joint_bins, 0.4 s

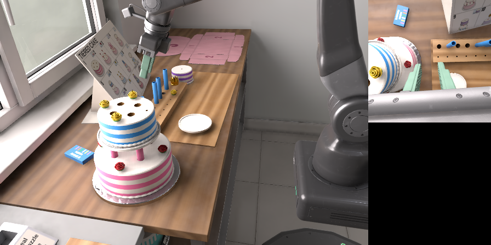R joints 1 26 80 1 53 -2, 613 -74 250, 34 0 -94, 1 -100 0, 30. Torso joints 404. Base. Camera 282 734 612, 23 -81 -53, -97 -24 -6

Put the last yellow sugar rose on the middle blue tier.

163 145 122 144 119 85 70 128 128 128 128
